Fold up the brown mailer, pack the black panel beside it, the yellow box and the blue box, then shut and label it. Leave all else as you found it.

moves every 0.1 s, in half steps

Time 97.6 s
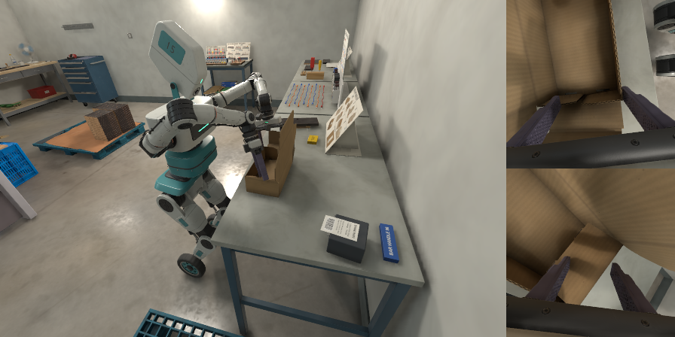C535 R501659454526589462523456413075e437571428 L515662519514597480408520532111e496593607

R508502492475474502500
R511506494478470501500
R513508495480468500500
R511508494484468502500
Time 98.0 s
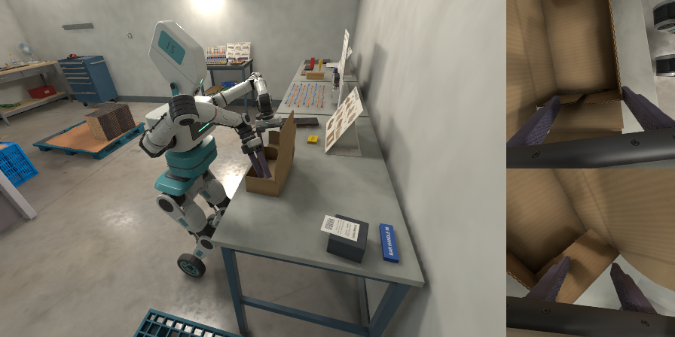C535 R502659454536582456541444428075e438569431 L515662519514597480408520532111e496593607

R512508492495470496500
R512508492509474489500
R509506493519476486500
R506506492521474487500
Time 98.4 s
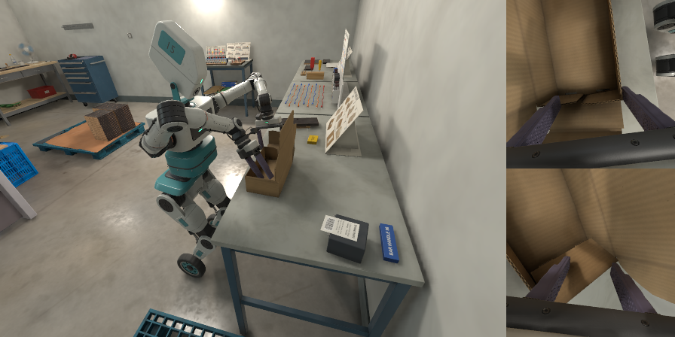C535 R504659453551581471551445434074e431570422 L515662519514597480408520532111e496593607

R503504493522474485500
R505504493523476486500
R504506491509480493500e458538445
R502508486489490504500e496518485
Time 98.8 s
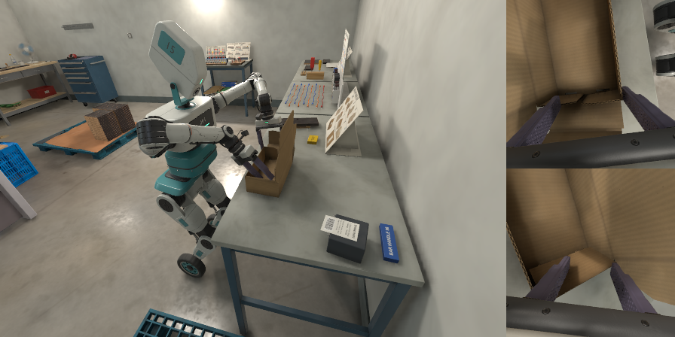C535 R504659452561579489557447437074e419577406 L515662519514597481408520532111e496593607

R500510485474496510500
R500510485467500512500
R500510480474502510500
R499510478486502507500
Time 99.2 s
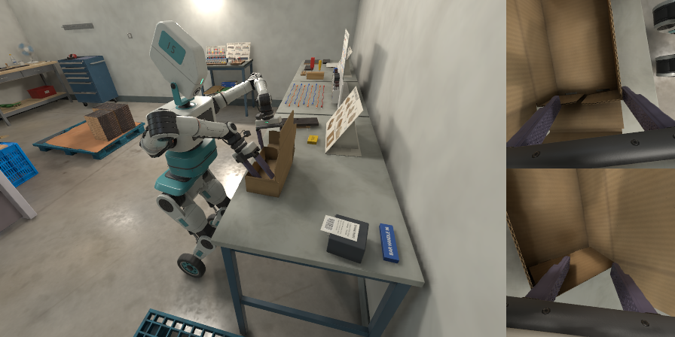C535 R504659452557579477561441448075e426574413 L515662520514597480408520533111e496593607

hold
hold
hold
hold
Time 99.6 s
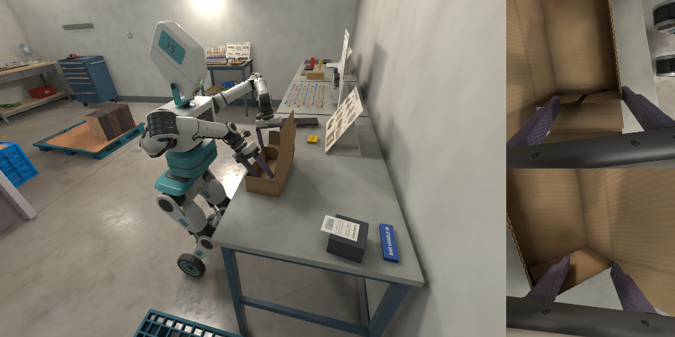C535 R504659452557579477561441447075e425574413 L515662519514597480408520533111e496593607

hold
hold
hold
hold
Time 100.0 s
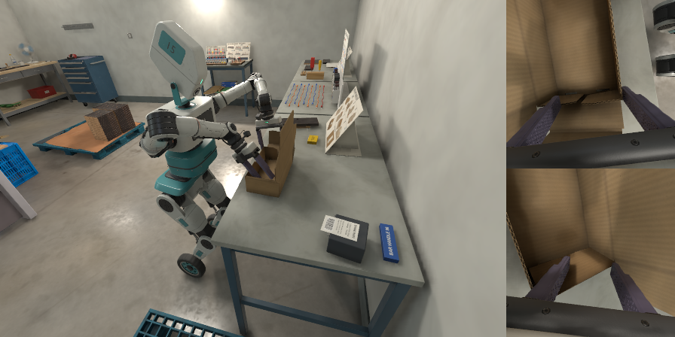C535 R504659451557579477561441447075e425574412 L515662519514597480408520533111e496593607

hold
hold
hold
hold
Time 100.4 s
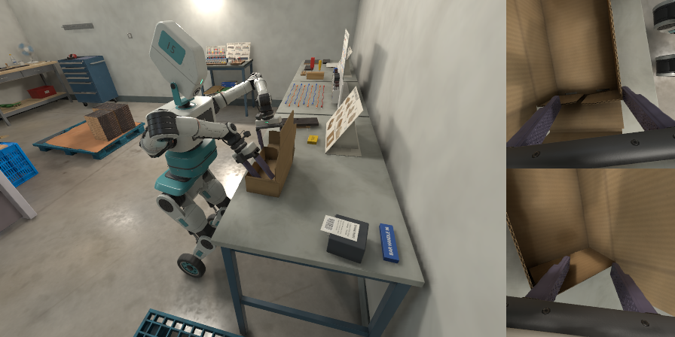C535 R504660451557579477561441447075e425574412 L515662519514597480408520533111e496593607

hold
hold
hold
hold
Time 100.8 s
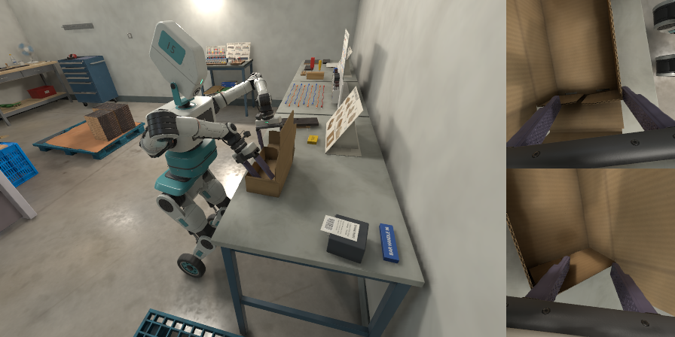C535 R504660451557579477561441447075e425574412 L515662519514597480408520533111e496593607

hold
hold
hold
R501508478
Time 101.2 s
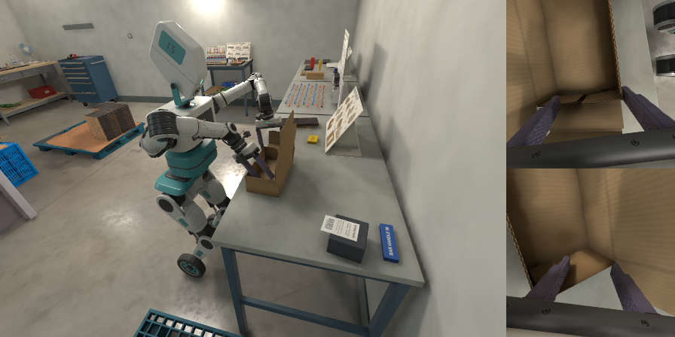C535 R504660451557579477561441448075e425574412 L515662519514597480408520533111e496593607

R502508475493500506500
hold
hold
hold
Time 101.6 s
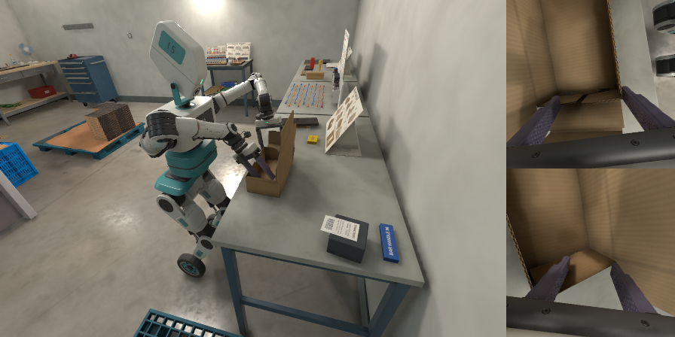C535 R504660451557579477562441448075e425574412 L515662519514597480408520533111e496593607

hold
hold
hold
hold
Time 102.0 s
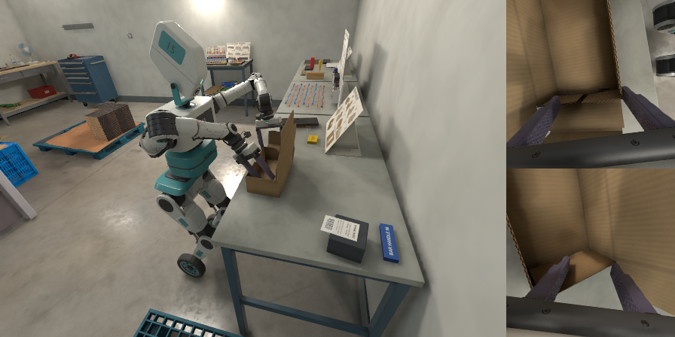C535 R504660451557579477562441448075e425574412 L515662519514597480408520533111e496593607

hold
hold
hold
hold
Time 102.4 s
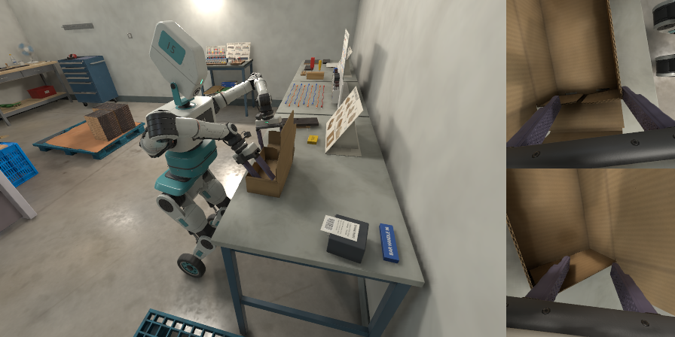C535 R504660450557579477562441448075e425574412 L515662519514597480408520533111e496593607

hold
hold
hold
hold
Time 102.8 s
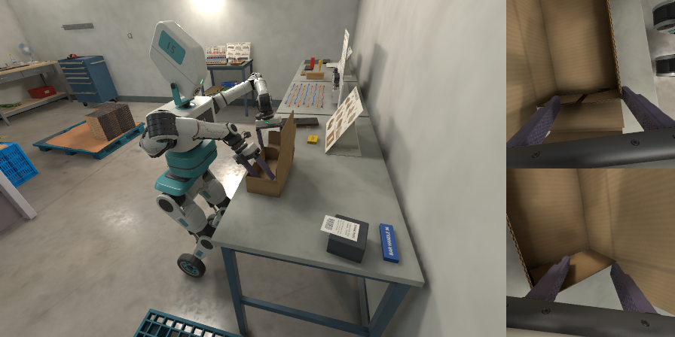C535 R504660450557579477562441448075e425574412 L515662519514597480408520533111e496593607

hold
hold
hold
hold
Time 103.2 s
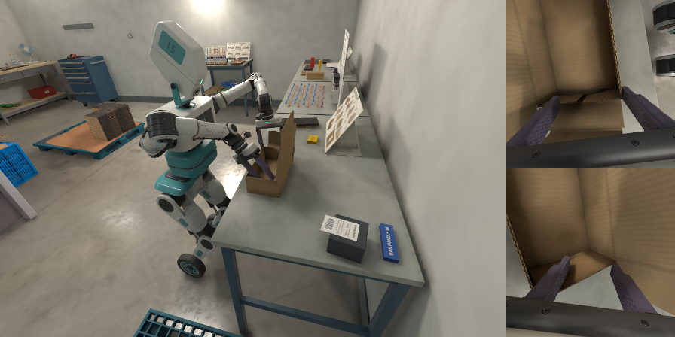C535 R504660450556579477562441448075e425574412 L515662519514597480408520533111e496593607

R502504481
R504504480494500504500
hold
hold
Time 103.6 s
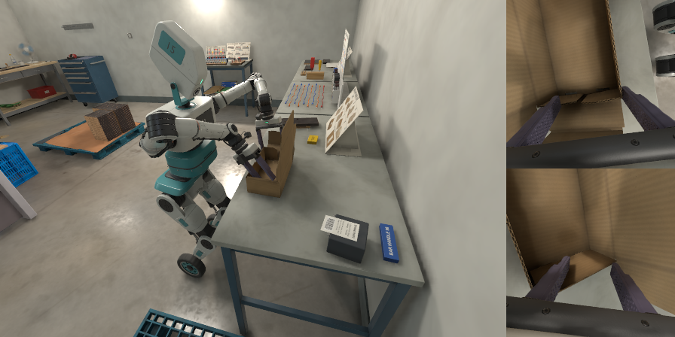C535 R505660450557579477562441449075e425575412 L515662519514597480408520533111e496593607

hold
hold
hold
hold
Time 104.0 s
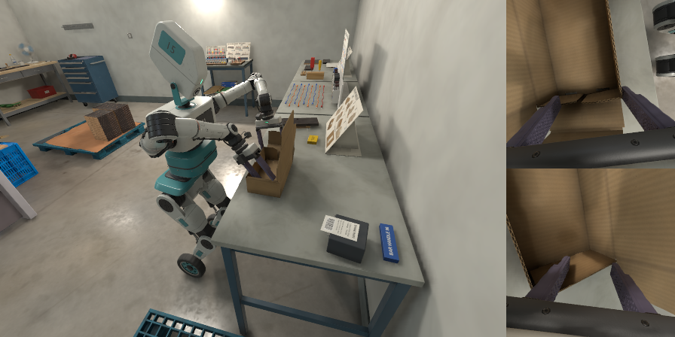C535 R505660450557579477562441449075e425575412 L515662519514597480408520533111e496593607

R502514481494500504500
R503522482
R502530481494500504500
R502538481
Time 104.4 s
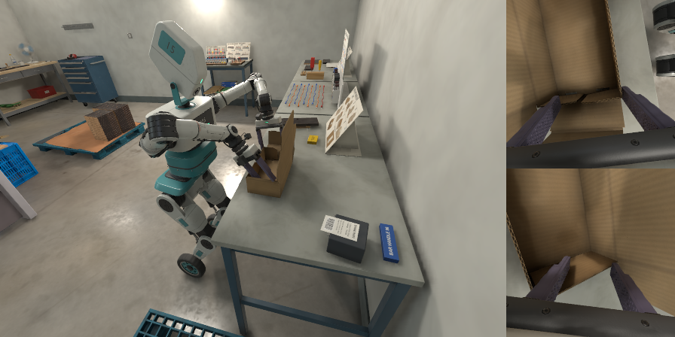C535 R505662450557579478563441450074e426576411 L515662519514597480408520533111e496593607

R497544481
R496548483
R495558482
R493564482
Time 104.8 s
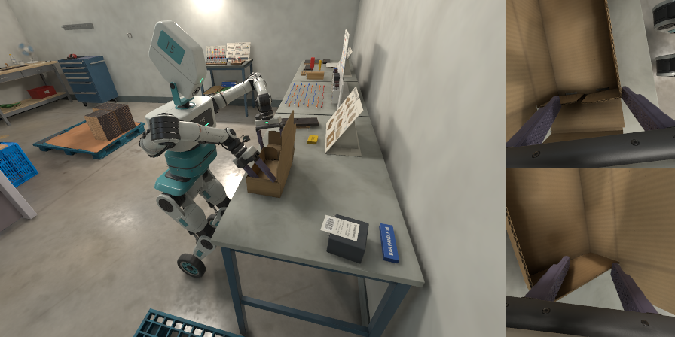C535 R505663450562575476559435452076e427577411 L515662519514597480408521533112e496593607

R492564483
L487548514
L486534511
L486518507
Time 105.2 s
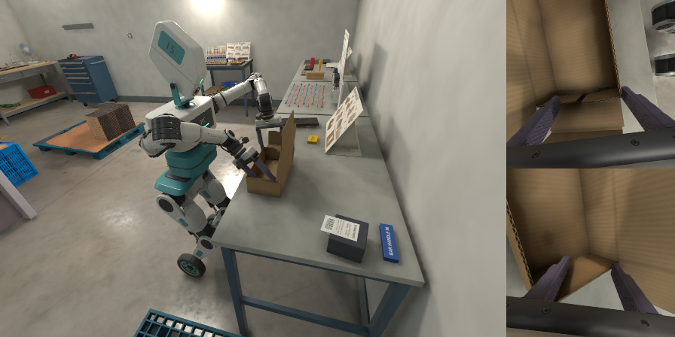C535 R505663450563573474558433454077e428578412 L515662520513597481408519533112e496593606

L486504503
L487490501
L493474501
L494466508
